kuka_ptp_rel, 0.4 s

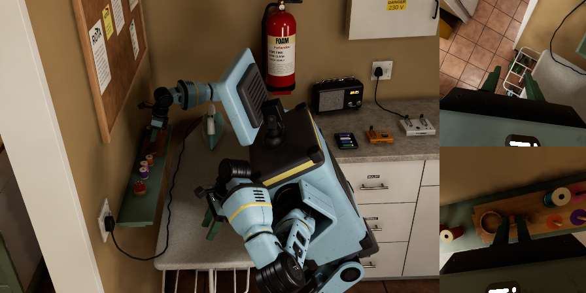R joints 137 58 -102 83 92 -79 24, 617 -418 1043, 34 0 -94, 1 -100 1, 17. L joints 156 76 -78 137 -71 110 -103, 333 337 1164, 41 11 -90, 26 -96 0, 50. Torso joints 403. Base. Camera 225 1388 2095, 5 -85 -52, -100 -2 -6

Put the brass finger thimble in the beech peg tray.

R: PTP_REL {A1 -0.60, A2 0.12, A3 -0.04, A4 0.27, A5 -0.30, A6 0.59, A7 0.20}
R: GRIP(0.0)
L: PTP_REL {A1 -0.01, A2 -0.06, A3 -0.02, A4 -0.02, A5 -0.02, A6 -0.01, A7 0.03}
